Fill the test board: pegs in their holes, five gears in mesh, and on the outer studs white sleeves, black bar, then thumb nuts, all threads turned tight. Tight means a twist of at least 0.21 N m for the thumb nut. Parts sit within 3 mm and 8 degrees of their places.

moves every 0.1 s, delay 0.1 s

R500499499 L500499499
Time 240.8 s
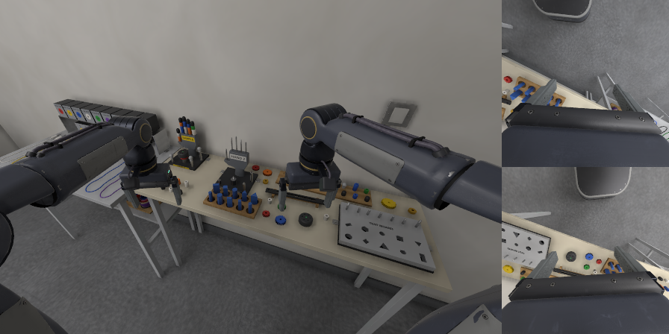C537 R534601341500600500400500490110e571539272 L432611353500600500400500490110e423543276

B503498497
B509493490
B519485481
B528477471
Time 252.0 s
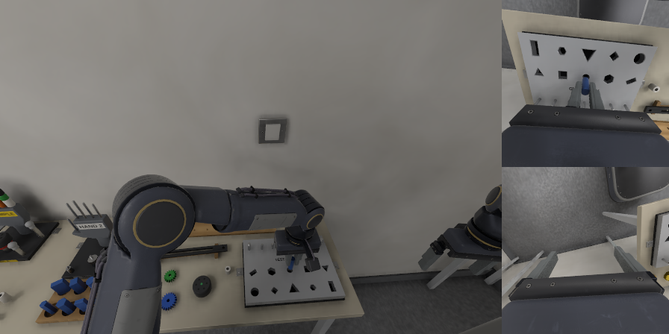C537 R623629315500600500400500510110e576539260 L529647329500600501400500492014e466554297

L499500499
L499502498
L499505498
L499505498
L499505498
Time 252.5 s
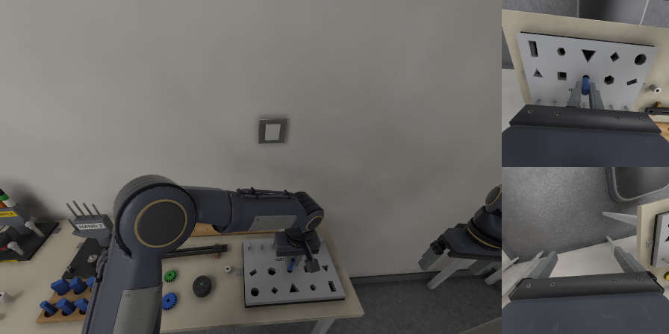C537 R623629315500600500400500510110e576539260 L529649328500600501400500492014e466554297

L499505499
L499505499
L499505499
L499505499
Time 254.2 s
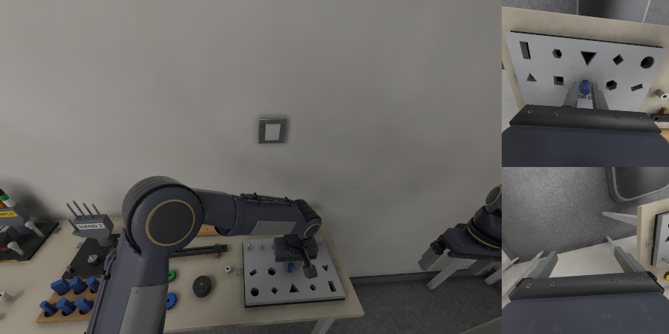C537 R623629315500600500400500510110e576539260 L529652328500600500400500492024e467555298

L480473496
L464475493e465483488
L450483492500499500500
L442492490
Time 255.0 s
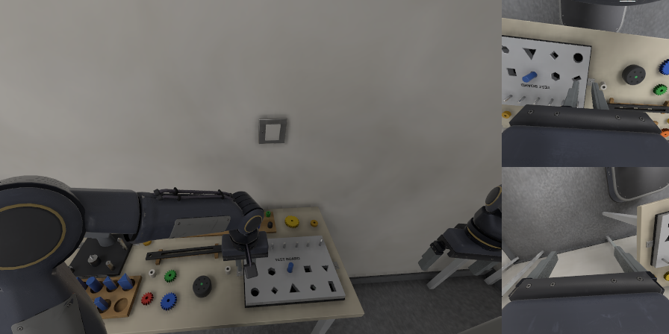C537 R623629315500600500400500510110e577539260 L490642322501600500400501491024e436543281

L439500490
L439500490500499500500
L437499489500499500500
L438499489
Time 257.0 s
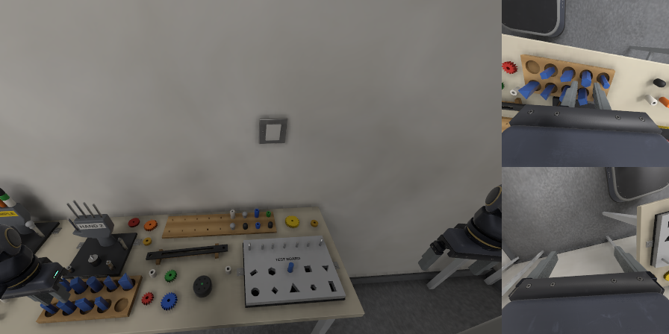C537 R624629315500600500400500510110e577539260 L377646303500600500401500485030e415541252

hold
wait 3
L500500500
L501500500
hold
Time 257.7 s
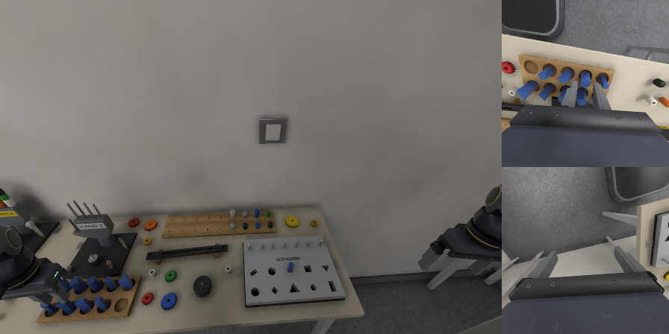C537 R624629315500600500400500510110e577539260 L377646303500600500401500485030e414541253

hold
hold
L500505499500503500500
L500511500500505500500
L500515500500505500500
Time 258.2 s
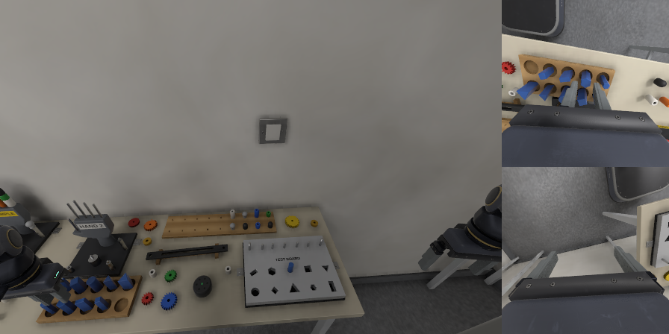C537 R623629315500600500400500510110e577539260 L377648303500600500401500488030e413542254

L500515499
L500513499
L500511499500500500470
hold
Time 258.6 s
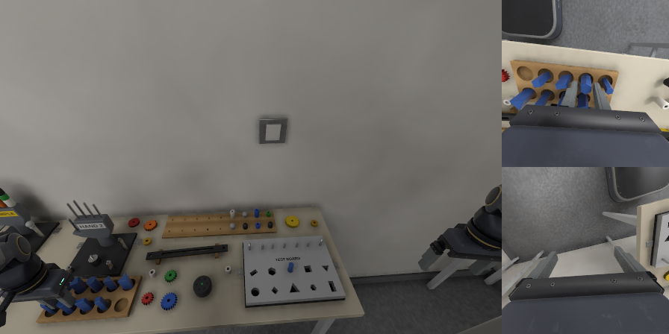C537 R624629315500600500400500510110e577539260 L377654303500600500400500491030e412543257

L500502499
hold
hold
hold
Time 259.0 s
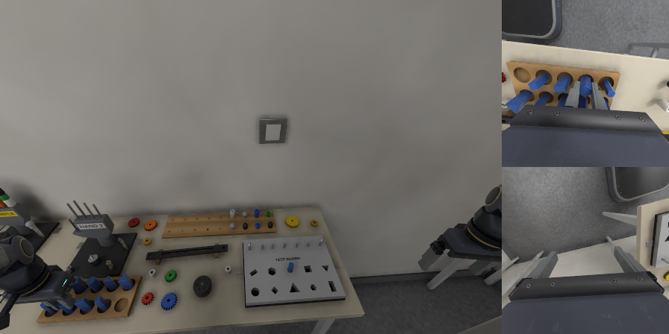C537 R624629315500600500400500510110e577539260 L377655303500600500400500491020e411543258

L500497499
L500487499
L500475500
L503463500
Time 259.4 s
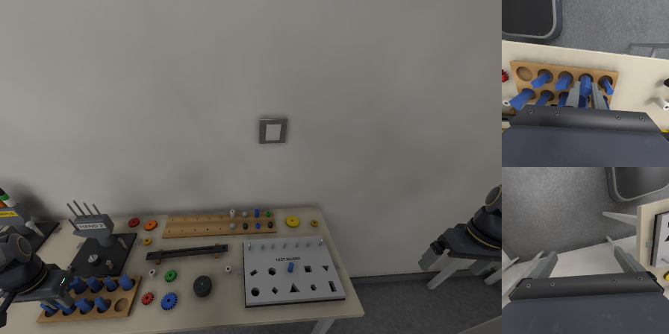C537 R624629315500600500400500510110e577539260 L377650303500600500400500491020e413542254

L509459501
L526465504
L544476507
L556488508
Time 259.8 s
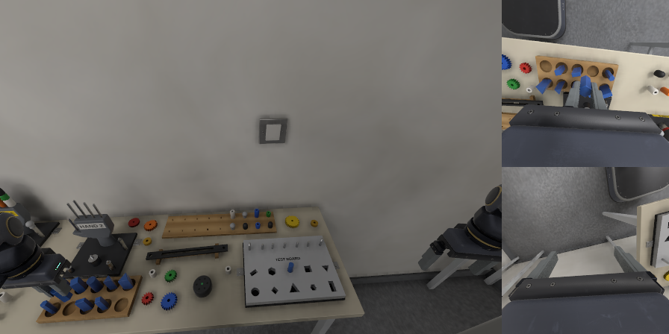C537 R624629315500600500400500510110e577539260 L385637305500600500400500491020e417540247

L561495509
L565499511
L565500511
L564500510
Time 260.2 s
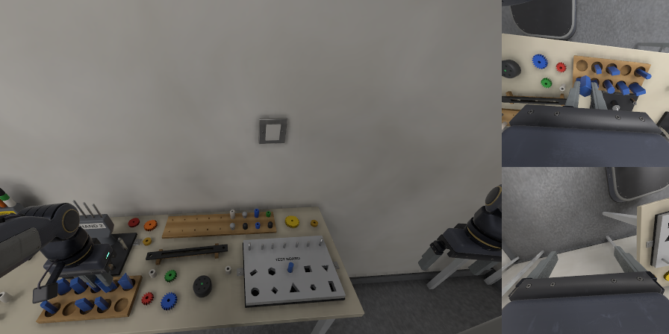C537 R623629315500600500400500510110e577539260 L411635309499600500400499491020e419539241

L564500510
L565500511
L566500511501501499500
L565500511
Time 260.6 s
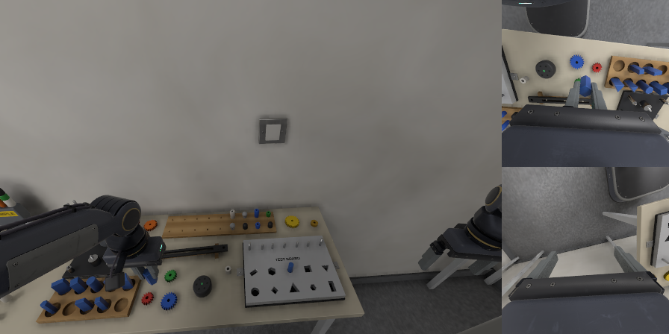C537 R623629315500600500400500510110e577539260 L442635315499600500400499492020e419539249

L565500511
L565500511
L566500511
L564500511
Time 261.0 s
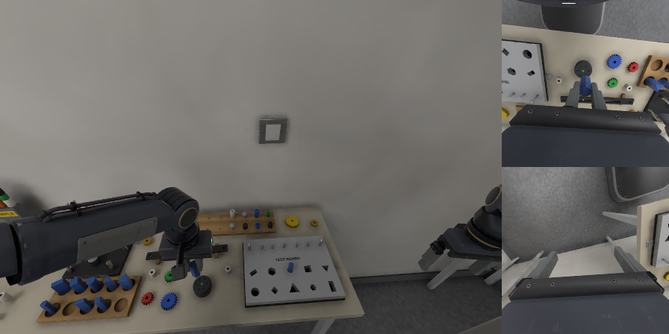C537 R623629315500600500400500510110e577539260 L469635319499600500400499492020e424540266

L564500511
L564500511
L565500510500501499500
L560503509
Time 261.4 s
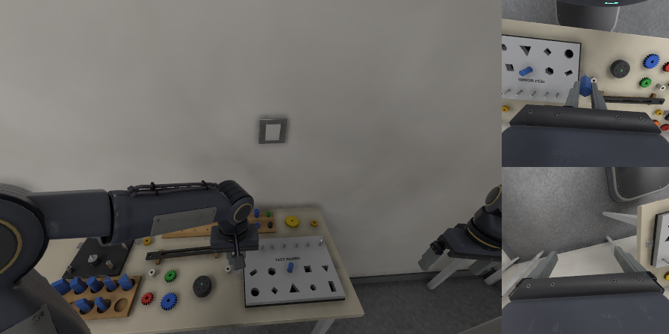C537 R623629315500600500400500510110e577539260 L497635324499600500400499492020e439543283

L553508509e536515529
L540516507
L527523505
L512523502
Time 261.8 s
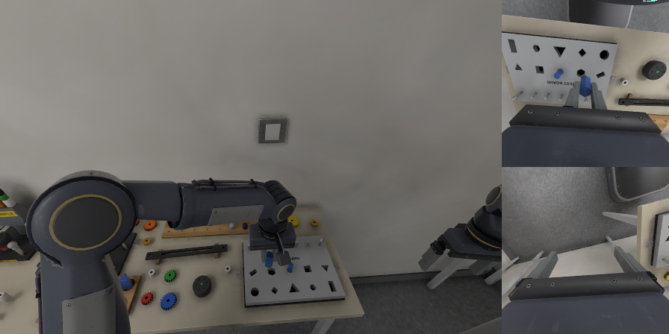C537 R623629315500600500400500510110e576539260 L513640327499600500400499493020e450548292

L503519500
L499510499
L499504499
hold
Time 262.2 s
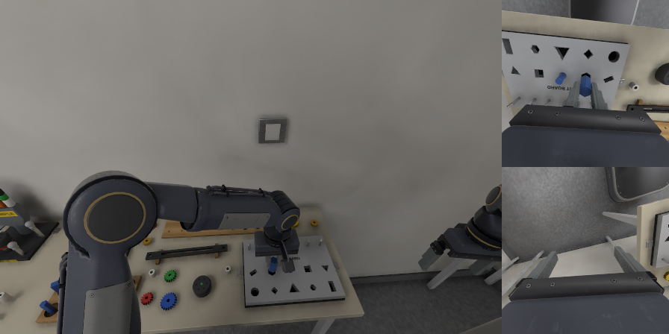C537 R623629315500600500400500510110e577539260 L516647327500600500400500493020e454551295

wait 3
L498499499
hold
L498499499
hold
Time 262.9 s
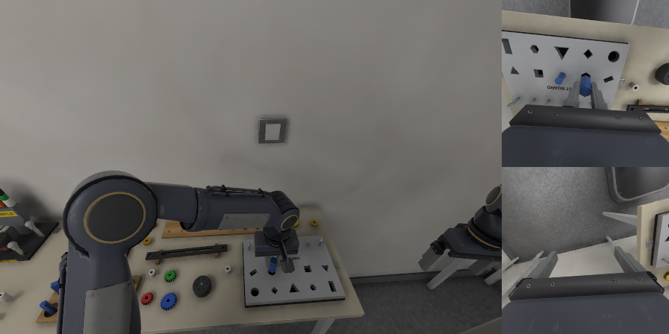C537 R623629315500600500400500510110e577539260 L515647327500600500400500493020e454550295

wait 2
L499500499
L499502499500499500500
L499505498
L500505498
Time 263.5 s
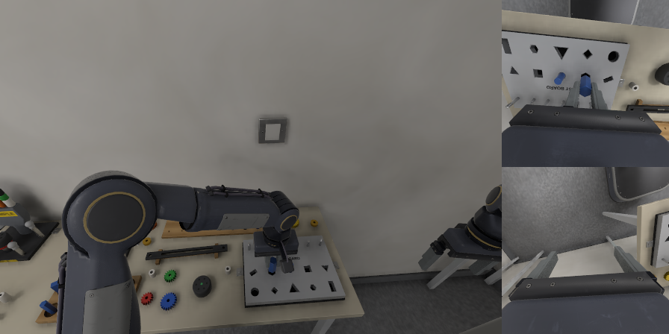C537 R623629315500600500400500510110e577539260 L515647327500600500400500492020e455551296

L500505499
L500505499
L499505499
L499505499
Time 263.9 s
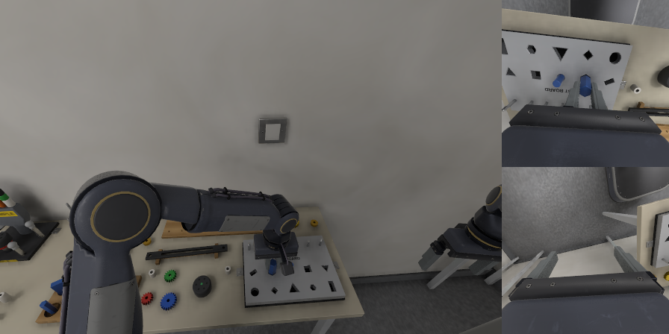C537 R623629315500600500400500510110e577539260 L515650327500600500400500492020e455551296

L499505499
L499505499
L499505499
L499505499
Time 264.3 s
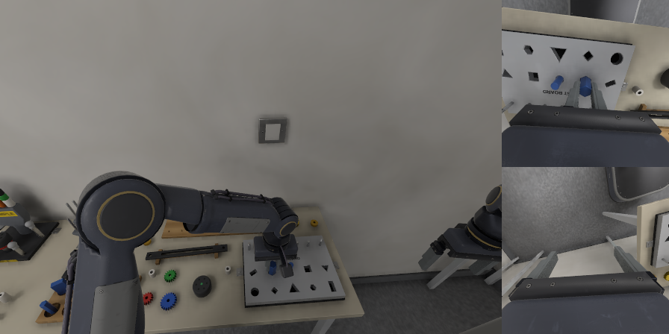C537 R623629315500600500400500510110e577539260 L515652327500600500400500492020e456552297

L499504499500500500510
hold
hold
hold
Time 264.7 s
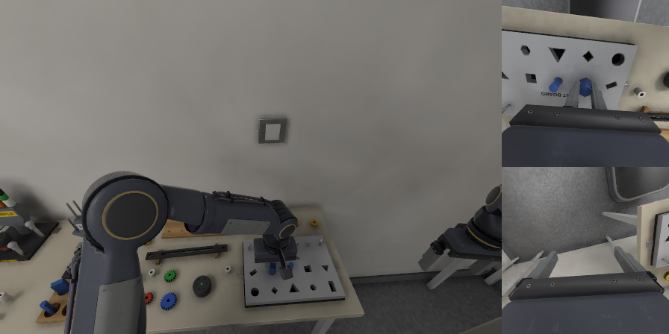C537 R623629315500600500400500510110e577539260 L515654327500600500400500492021e456552298

hold
hold
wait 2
L498488499
L494477499
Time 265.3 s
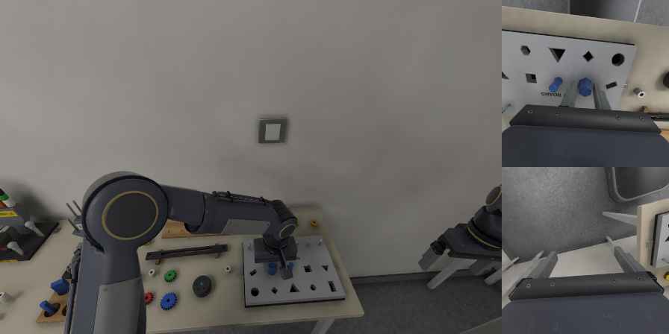C537 R623629315500600500400500510110e577539260 L515654327500600500400500492030e456552298

L479472497500501500500
L462476496500502500500
L448484495500503499500
L440493494500504500500
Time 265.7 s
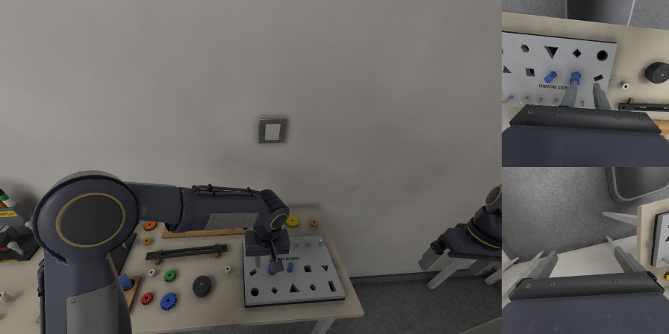C537 R623629315500600500400500510110e576539260 L504643326500600500400500494030e443546289

L437498494500505500500
L438499495500505500500
L436499494500504501500
L437500494500504501500
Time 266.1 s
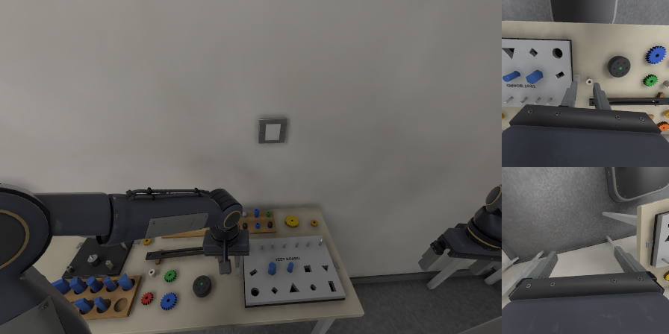C537 R623629315500600500400500510110e577539260 L478642324501600500400501501030e427542276

L437500494500504500500
L436500494500504500500
L438499494500504501500
L437499494500504501500
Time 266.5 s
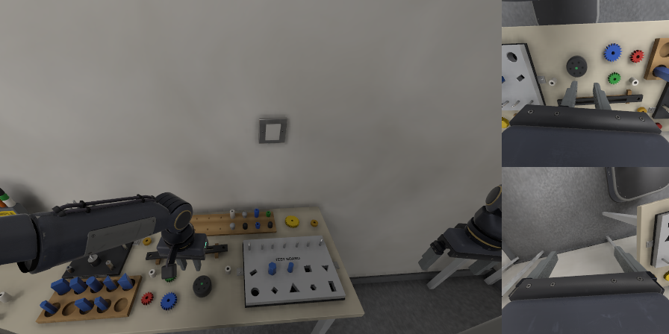C537 R623629315500600500400500510110e577539260 L451642322501600500400501507030e418541262

L438499495500504500500
L437500495500504500500
L438500495500504501500
L438500494500505501496
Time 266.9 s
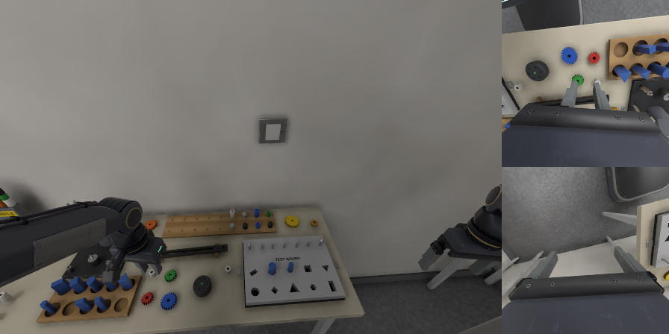C537 R623629315500600500400500510110e577539260 L428642320501600500401501512030e416541255

L444502495500504501500
L451504496500503501500
L466508497500503501500
L480509498
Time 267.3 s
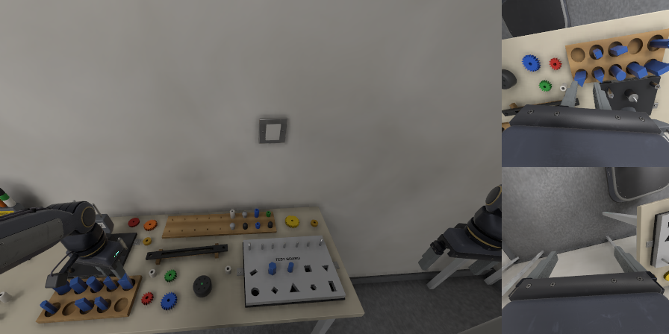C537 R624629315500600500400500510110e577539260 L402644318500600500402501517026e414541254

L491506499
L497502499
hold
hold
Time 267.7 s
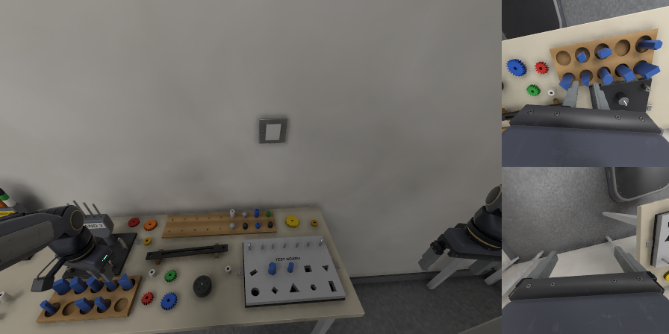C537 R623629315500600500400500510110e577539260 L399646317500600500402500519026e414542255

hold
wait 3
L501500500
hold
hold
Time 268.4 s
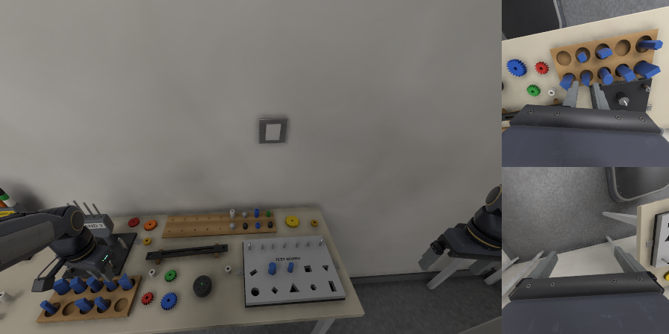C537 R623629315500600500400500510110e577539260 L399646318500600500402500519026e414542256

hold
L500505499501503500500
L500510499501505500500
L500514498
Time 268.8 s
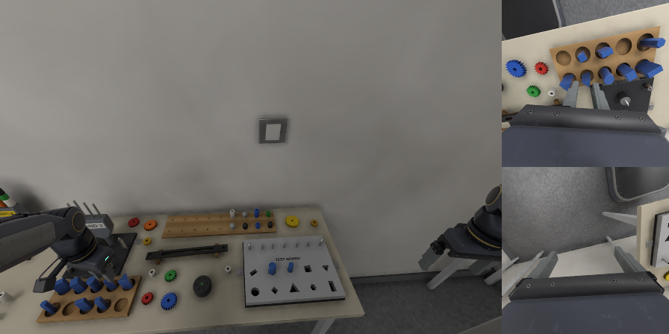C537 R623629315500600500400500510110e577539260 L399648318500600501402500521026e413542256

L500515499
L500514499500501500500
L499511499500501500474
L499506499
